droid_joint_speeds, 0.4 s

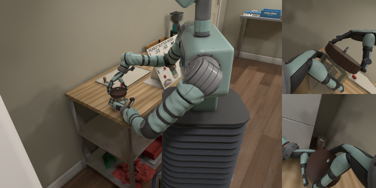R joints 15 42 -15 112 80 -80 37, 431 -202 118, -13 31 -94, 92 39 0, 81, tips 13 -16 101, 19 92 103, 5 91 105. L joints 39 4 -74 61 79 24 35, 425 -199 59, 0 -99 -14, -100 0 0, 81, tips 12 8 104, 17 -92 102, 3 -92 103. Torso joints 317. Base. Camera 185 883 779, 8 -84 -53, -100 -7 -4

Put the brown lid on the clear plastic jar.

[-0.28, -0.96, -0.05, 0.50, -1.93, -1.09, 2.33, 0.01, 0.000, 0.000, 0.000, 0.000, 0.000, 0.000, 0.000, 0.000, 0.000, 0.00, 0.00, 0.00, 0.00, 0.00, 0.00, 0.01, 0.10, 0.000, 0.003, 0.000, 0.000, 0.000, 0.000, -0.001, 0.003, 0.002, 0.000, 0.000, 0.000, 0.000]
